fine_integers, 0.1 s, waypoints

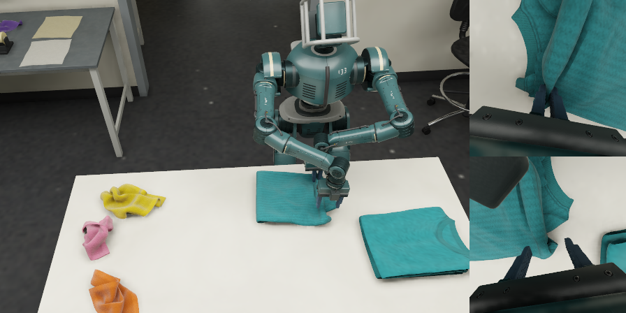R 515 -29 872, 0 -9 -100, 0 100 -9, 66. L 341 -42 828, 0 -1 -100, 0 -100 1, 10. Base. Camera 1621 -370 2281, -70 0 -71, 3 100 -4
51517,-2870,87194,-38,-31340,1416,6582,34088,-4193,82777,31336,-4,8,1012,0,0,0

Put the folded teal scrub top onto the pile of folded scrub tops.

50382,-2029,86655,-131,-30733,1168,4182,34087,-4184,82756,31356,26,39,647,-5,-25,-5
